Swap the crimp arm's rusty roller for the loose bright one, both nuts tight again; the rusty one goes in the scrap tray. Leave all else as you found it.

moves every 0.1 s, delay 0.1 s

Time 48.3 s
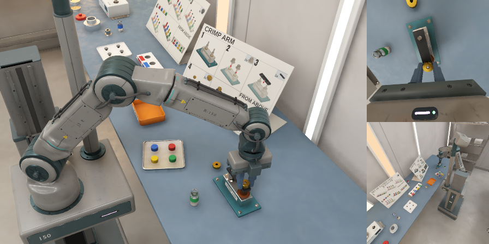C541 R546711426501600499593500537024e462626432

R499499502501438500500
R498499502501438500500
R498498502501438501500
R498498502501438501500
R498498502501438501500
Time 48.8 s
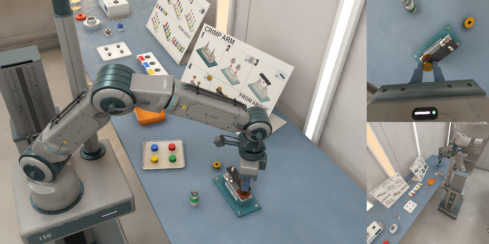C541 R546711426501600499507501600024e461627425

R498498502502438501500
R498498502502438501500
R499498502501438500500
R499498502501438500500
R499497502501438500500
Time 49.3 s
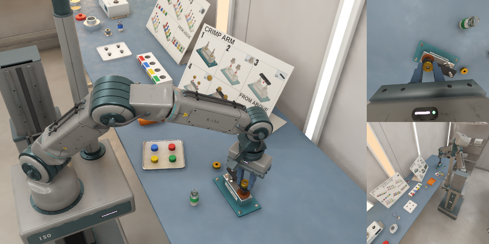C541 R546712426500600499413501550024e461629417

R499497502502438500500
R499497502502438500500
R500497502501438500500
R500497502501438500500
R500497502501438500500
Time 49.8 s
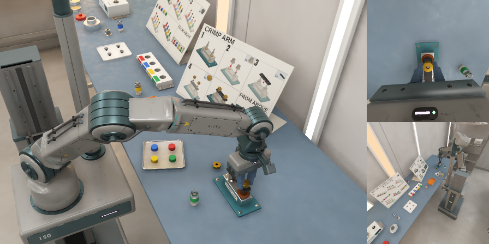C541 R546712426500600499418500443024e462633408

R500496502501438500500
R500496502501442500500
R500496502501463500500
R500496502501485500500
hold
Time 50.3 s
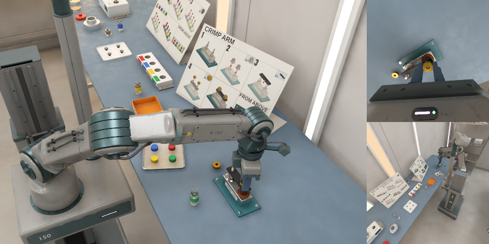C541 R545712426500600499501499400024e462637401

hold
R500496502501501500512
hold
hold
hold
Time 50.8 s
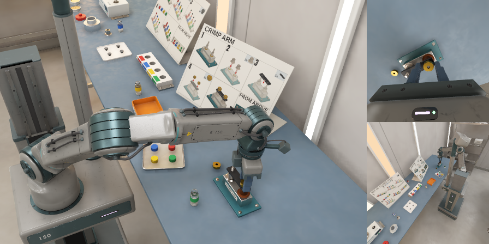C541 R545711427500600499504499400036e462637401

R500501500500504500500
R500501500500525500500
R500501500500548500500
R500500500500560500500
R499500500500561501500
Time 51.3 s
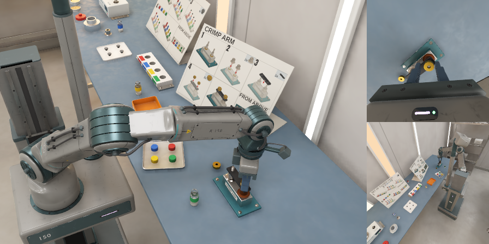C541 R546711427500600500470500405036e462636404

R499500500500562501500
R500500500499562501500
R500500500499562500500
R500500500499562500500
R499500499500562501500
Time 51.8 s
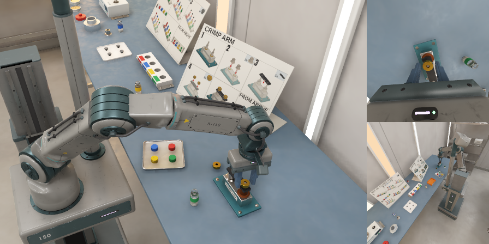C541 R546711427500600500401500486036e461631412

R500500499500562501500
R500500500499562500500
R499500500499562500500
R499499500499561501500
R500500499500561501500
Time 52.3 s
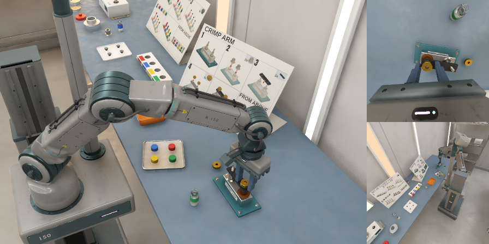C541 R545711427500600500444500583036e461627421

R500500500500562500500
R499500500499562500500
R500500500499562501500
R500501500499562501500
R500501500500562500500
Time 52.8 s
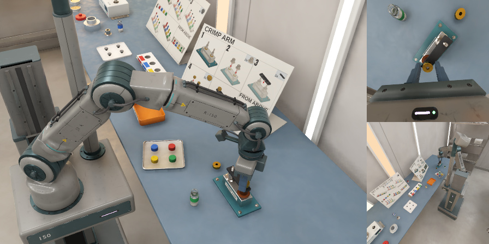C541 R546711427500600500550500586036e462626428

R499500500499562500500
R500500500499562500500
R500500500499562500500
R499500500500562500500
R499500500500562500500
